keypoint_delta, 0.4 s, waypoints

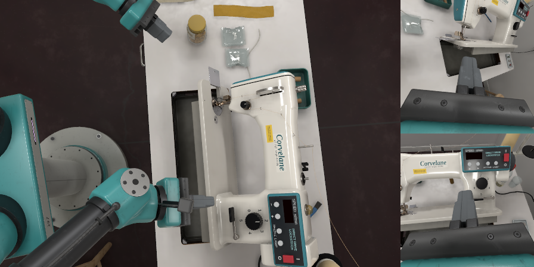R 17 738 -61, 89 46 -3, 7 -20 -98, 0. L -87 822 353, 73 45 -51, -28 -49 -83, 0. Camera 1834, 1 99 12, 100 -1 0

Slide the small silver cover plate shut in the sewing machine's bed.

R566514550469543518470548508 L625578513447546487446547486
